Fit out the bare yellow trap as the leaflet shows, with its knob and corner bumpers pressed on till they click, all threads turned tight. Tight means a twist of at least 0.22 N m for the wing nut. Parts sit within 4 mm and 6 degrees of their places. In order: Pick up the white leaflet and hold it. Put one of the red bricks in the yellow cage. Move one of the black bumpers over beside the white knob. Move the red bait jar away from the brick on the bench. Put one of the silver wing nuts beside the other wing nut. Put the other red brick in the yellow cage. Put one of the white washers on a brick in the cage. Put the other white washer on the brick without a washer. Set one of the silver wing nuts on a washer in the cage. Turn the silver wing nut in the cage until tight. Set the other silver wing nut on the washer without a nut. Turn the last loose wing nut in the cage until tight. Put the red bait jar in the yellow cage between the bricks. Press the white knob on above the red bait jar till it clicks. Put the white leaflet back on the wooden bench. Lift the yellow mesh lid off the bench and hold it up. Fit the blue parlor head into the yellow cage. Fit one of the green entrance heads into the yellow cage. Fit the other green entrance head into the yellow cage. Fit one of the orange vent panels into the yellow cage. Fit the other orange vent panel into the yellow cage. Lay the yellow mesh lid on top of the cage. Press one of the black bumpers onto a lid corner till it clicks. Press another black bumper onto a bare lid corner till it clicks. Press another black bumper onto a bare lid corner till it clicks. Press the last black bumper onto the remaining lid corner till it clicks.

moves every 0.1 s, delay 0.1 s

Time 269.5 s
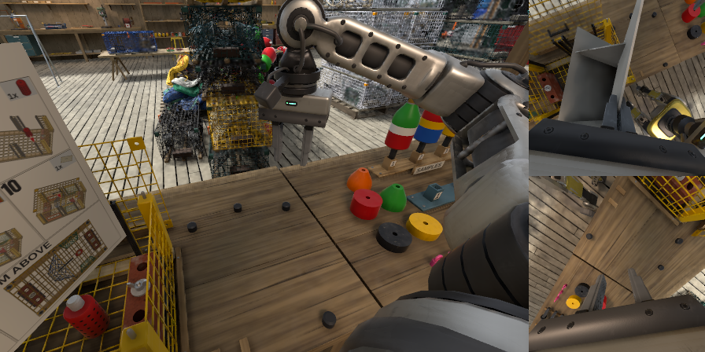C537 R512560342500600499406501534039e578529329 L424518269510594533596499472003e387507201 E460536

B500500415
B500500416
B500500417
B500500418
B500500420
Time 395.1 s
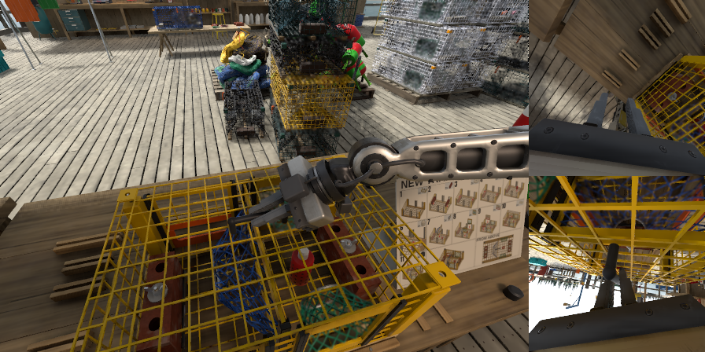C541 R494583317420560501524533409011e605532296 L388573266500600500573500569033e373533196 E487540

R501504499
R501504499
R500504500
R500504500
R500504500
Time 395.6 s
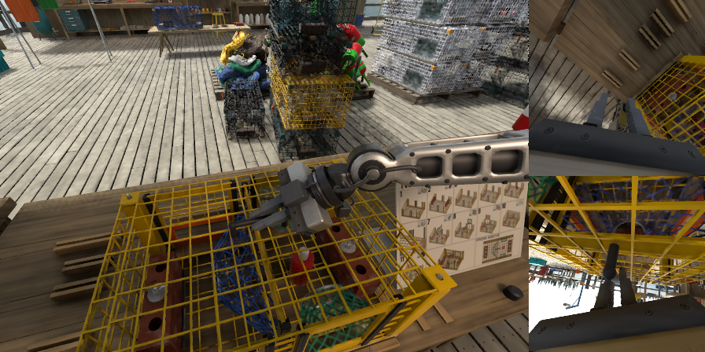C541 R494586317420560501524533409011e604533297 L388573266500600500573500569033e373533196 E487540

R500504500500500500525
hold
hold
hold
hold
hold
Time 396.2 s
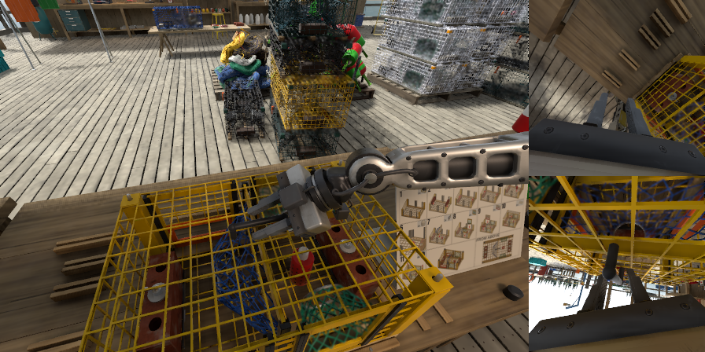C541 R494587317420560501524533409036e604534297 L388573266500600500573500569033e373533197 E487540

R505489499
R512476500
R522467503502502498500
R533467508505505495500
R547480516509510490500
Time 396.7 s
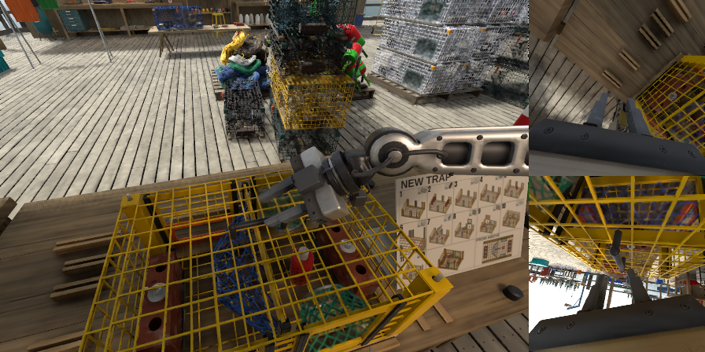C541 R501577318422562504522535409036e609531292 L388573266500600500573500569033e373533197 E487540

R558496522511515486500
R563506523511516484500
R565510521510515483500
R566512518507514482500
R567513514504514481500
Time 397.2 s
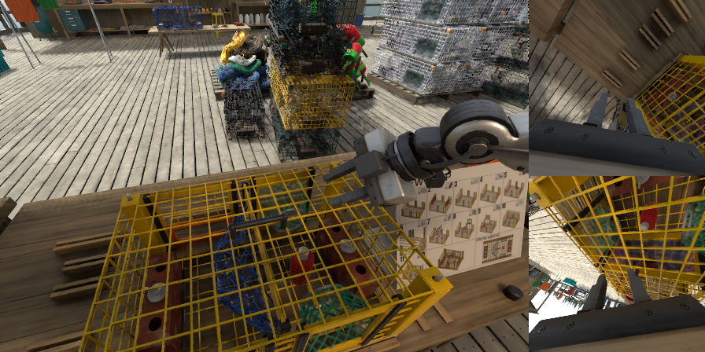C541 R533576329446576535510547413036e622532271 L388573266500600500573500569033e373533197 E487540

R567513511502513481500
R567513509501513481500
R568514507500513482500e504509477
R568517505499512482506e502508480
R566520502498511483500e502506482
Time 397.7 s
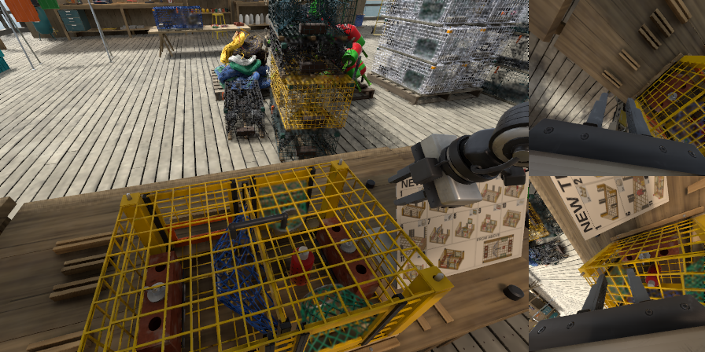C541 R570583334484587546505547412040e626535256 L388572266500600500573500569033e373532197 E487540

R564523500496511483507e502503486
R563526497494511484500
R561527495493510485503
R560530492492510486500
R558531490492510488500
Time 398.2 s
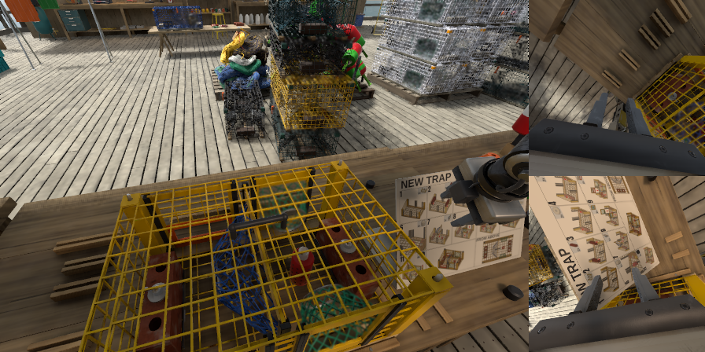C541 R604597332518591537500538407052e627537249 L388573266500600500573500569033e373533197 E487540

R556533488491510489500
R555534486490509490500
R553535485489509491500
R551536483488509492500
R548538481488509493500
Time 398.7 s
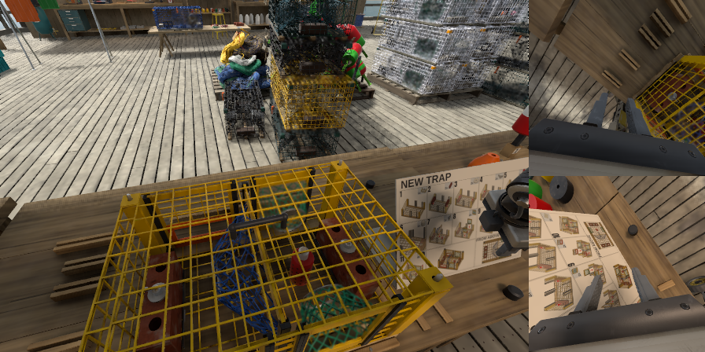C541 R637617324541590512487518403052e627535254 L388573266500600500573500569033e373533197 E487540

R545540481489509495500
R540539482490508496500
R534535484491507497500
R526527487493505498500
R517518492495503498500
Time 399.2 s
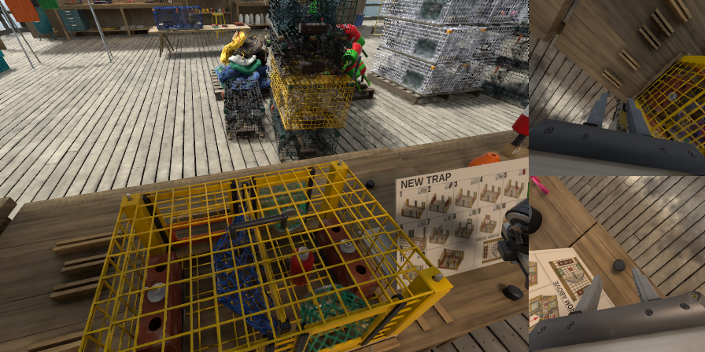C541 R656635315548587490475503403052e623537267 L388573266500600500573500569033e373533196 E487540

R509509496
hold
hold
hold
hold
hold
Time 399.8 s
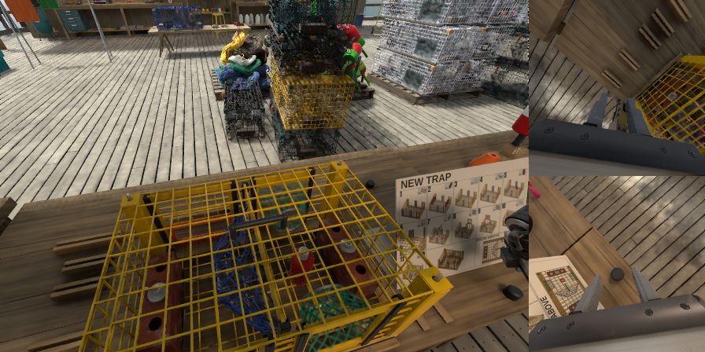C541 R659639314549586487474500404052e621539272 L388573266500600500573500569033e373533197 E487540

hold
R501512501
R502524501500501500500e491515515
R503529501
R504528500
R505524500
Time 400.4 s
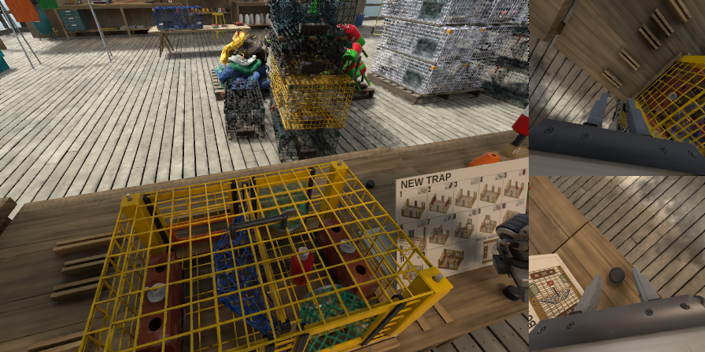C541 R660649314548586486473500404052e618545278 L388573266500600500573500569033e373533197 E487540

R506519499
R504510499
R501503500
hold
R500500500500500501460
R500500500500500501460
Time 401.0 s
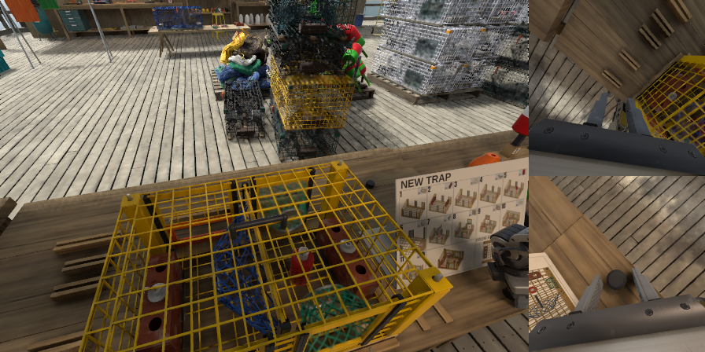C541 R662655314548587487473500404052e614552282 L388573266500600500573500569033e373533197 E487540

R500499500500500500460
R500500500500500500490
R500500500500500500490
R500500500500500500490
hold
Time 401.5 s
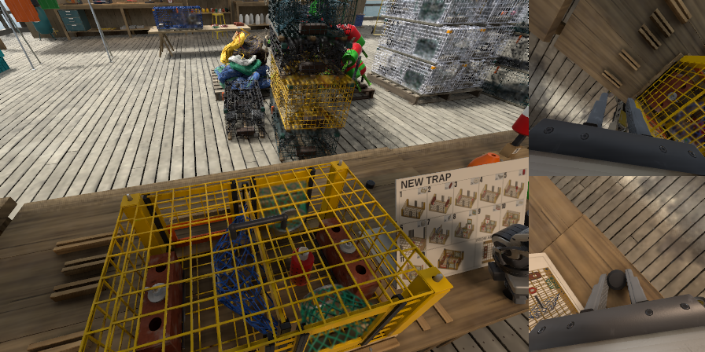C541 R662655314548587487473500404030e614552282 L388573266500600500573500569033e373533197 E487540

hold
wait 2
R500487500
R498474500500499500500
R488464501500495500500
R475460504499490501500
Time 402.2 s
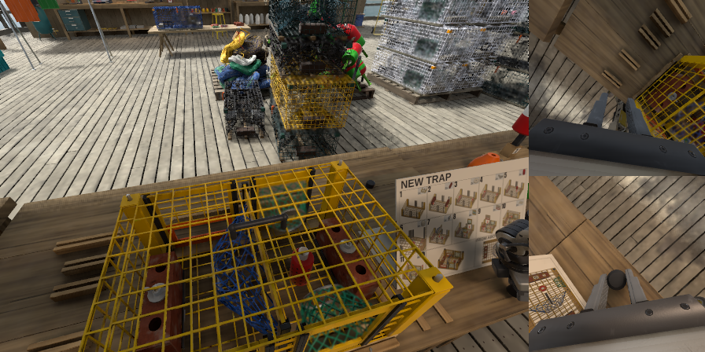C541 R661648314548587487474500403030e619543276 L388573266500600500573500569033e373533197 E487540

R462459506499485501500
R454461507499482501500
R449462508499480501500
R448462508499479502500
R448462508499480502500
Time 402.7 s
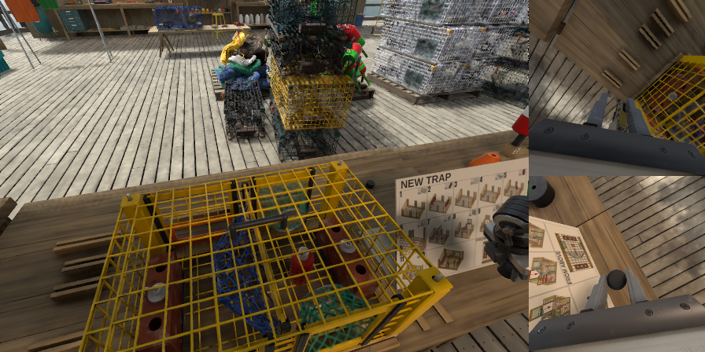C541 R638626318548588502505499400030e626535259 L388573266500600500573500569033e373533197 E487540

R448462508499480501500
R448462507499479501500
R448462507499479502500
R447463507499480502500
R447463507499480502500
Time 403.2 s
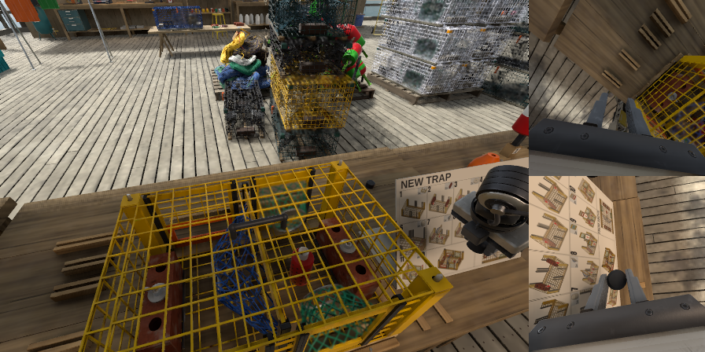C541 R610605321542589518542499409030e626534256 L388573266500600500573500569033e373533197 E487540

R446464508499479502500
R446466508499479501500
R443470508499478501500
R440475508500477501500
R438481508500476501500
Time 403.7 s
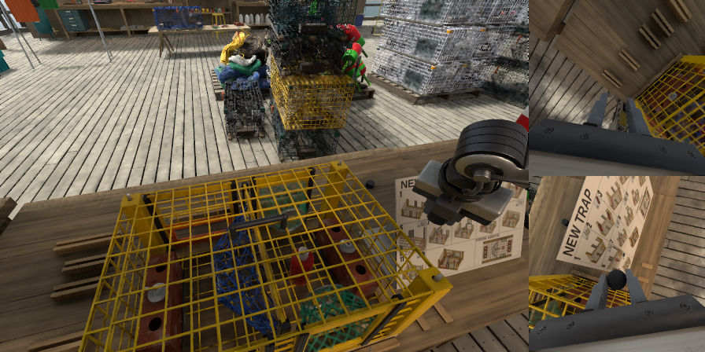C541 R584588325531590530571499430030e624534265 L388573266500600500573500569033e373533197 E487540

R436486508500475501500e479495544 Le500501500
R435489508500475501500
R435489508500475501500
R435490508500475501500
R434491507500475501500e463493539
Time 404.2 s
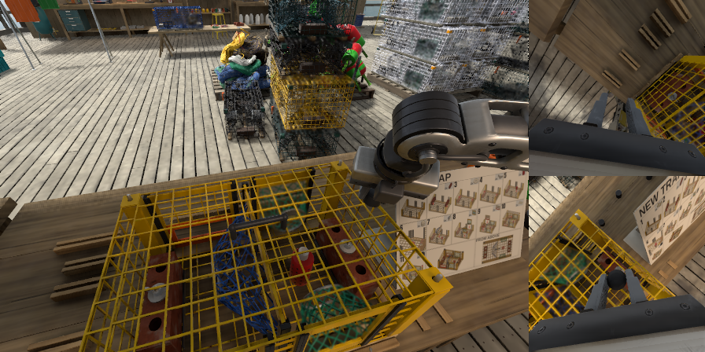C541 R549580329514590541595500469030e612532289 L388573266500600500573500569033e373533197 E487540

R434492507500475501500
R434494507500475501500
R434497506501474502500
R434499506502474502500e457500523
R434500506502475502500e456500520
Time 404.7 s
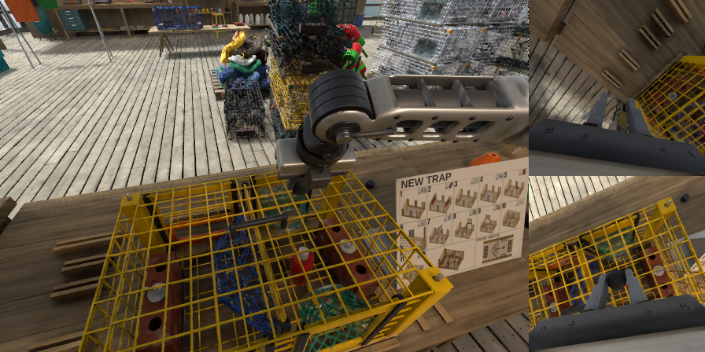C541 R513576333492590542599501517030e589529308 L388573266500600500573500569033e373533197 E487540

R433501506502475502500e455501517
R434501506502474502500e456502513 Le500501500
R434501506502474502500e454504510
R434501506501475501500e455504507
R434500506502475502500
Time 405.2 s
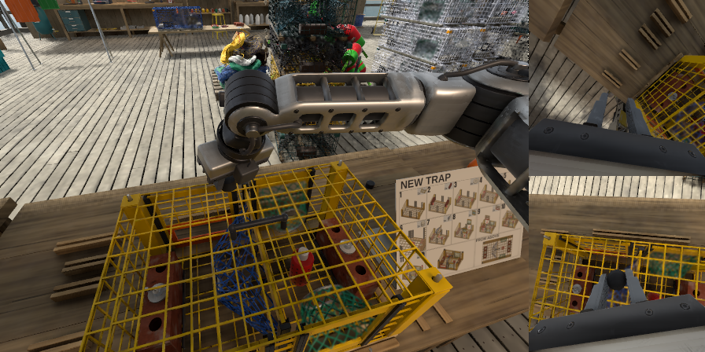C541 R473577336469589535577501564030e559530317 L388573266500600500573500569033e373533197 E487540

R435500506502475502500
R436500505502475502500
R440501505502476501500
R447501505502479501500
R460501504501484501500
